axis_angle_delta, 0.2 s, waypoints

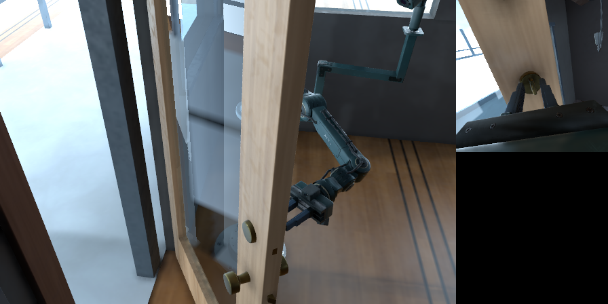R 726 122 1060, 73 -68 -6, 68 73 4, 31. Camera 1438 91 1819, -78 -11 -62, -15 99 0

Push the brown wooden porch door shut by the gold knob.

position: -1.6 1.2 -1.7; rotation: 0.86 0.51 -0.08 11.9; gripper: 4.8
